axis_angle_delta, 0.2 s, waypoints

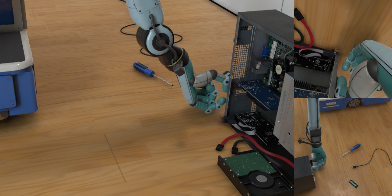R 431 765 65, 23 96 -18, -20 -13 -97, 8, tips 21 37 127, 21 74 130, 7 51 88, -12 48 78, -25 46 71. Camera 1283 236 573, -83 29 -47, 32 95 3

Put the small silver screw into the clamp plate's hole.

position: 0.0 0.1 1.1; gripper: 0.9; thumb: 0.0 -0.1 0.1; index: 0.0 0.0 0.0; middle: 0.0 0.0 0.0; little: 0.0 0.0 0.0
